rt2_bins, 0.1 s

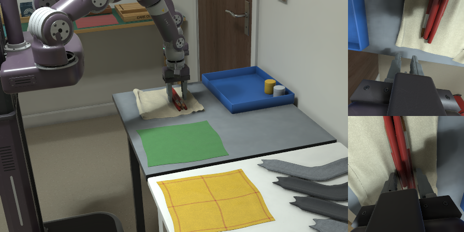R 484 11 23, 1 2 -100, 100 -1 1, 46. L 528 166 62, 1 -4 -100, -100 0 -1, 24. Base. Camera 70 -1647 766, 21 88 -43, 97 -25 -5

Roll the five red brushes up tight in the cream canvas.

0 128 128 132 128 128 128 131 128 128 128 128 128 128 188 128 128 128
